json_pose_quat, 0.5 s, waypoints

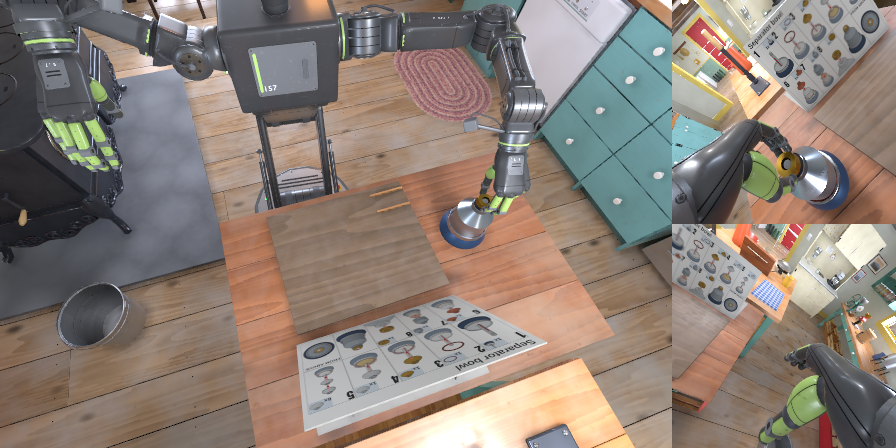R 368 -324 383, 0 0 -100, 100 0 0, 96, tips 15 -12 123, 21 106 124, 4 106 125, -13 107 122, -28 104 102. L 508 426 164, -1 0 -100, -99 13 1, 30, tips 14 -24 124, 24 -69 125, 6 -69 125, -10 -41 58, -21 -40 52. Base. Camera 825 -19 827, -43 10 -90, 19 98 1
{"right": {"position": [0.368, -0.324, 0.383], "rotation": [0.001, -0.707, -0.707, 0.000], "gripper": 0.096, "thumb": [0.015, -0.012, 0.123], "index": [0.021, 0.106, 0.124], "middle": [0.004, 0.106, 0.125], "ring": [-0.013, 0.107, 0.122], "little": [-0.028, 0.104, 0.102]}, "left": {"position": [0.508, 0.426, 0.164], "rotation": [0.004, 0.660, -0.751, -0.001], "gripper": 0.030, "thumb": [0.014, -0.024, 0.124], "index": [0.024, -0.069, 0.125], "middle": [0.006, -0.069, 0.125], "ring": [-0.010, -0.041, 0.058], "little": [-0.021, -0.040, 0.052]}, "base": [0.000, 0.000, 0.000]}

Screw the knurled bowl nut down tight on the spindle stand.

{"right": {"rotation": [0.002, -0.707, -0.707, 0.000]}, "left": {"position": [0.510, 0.426, 0.165], "rotation": [-0.001, 0.268, -0.964, 0.001], "gripper": 0.015, "thumb": [0.017, -0.043, 0.120], "index": [0.023, -0.060, 0.123], "middle": [0.006, -0.061, 0.122], "ring": [-0.010, -0.042, 0.056], "little": [-0.021, -0.041, 0.051]}}
